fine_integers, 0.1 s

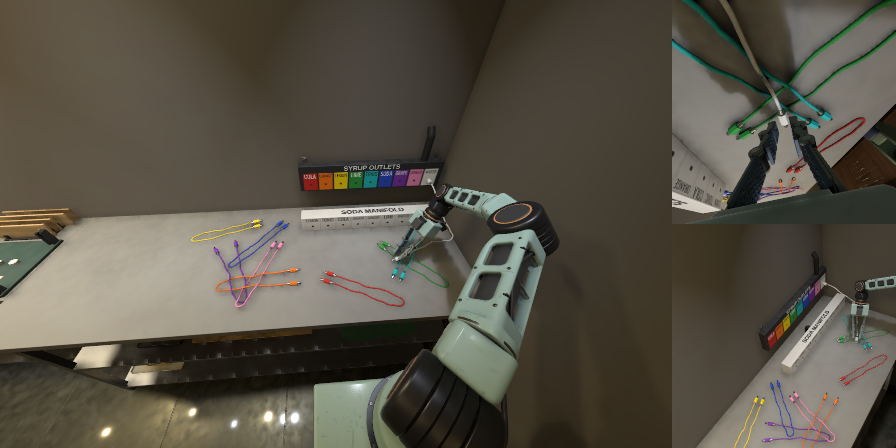R 552 -170 48, -16 47 -87, -95 -32 0, 23. Base. Head -4 44. Camera 2 129 757, 72 -5 -69, -7 -100 0
55245,-17046,4792,-22567,16291,5978,2252,0,0,0,-690,7671

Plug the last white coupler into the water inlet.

55145,-17039,3347,-22514,16374,5949,2253,12,-2,2,-661,7694
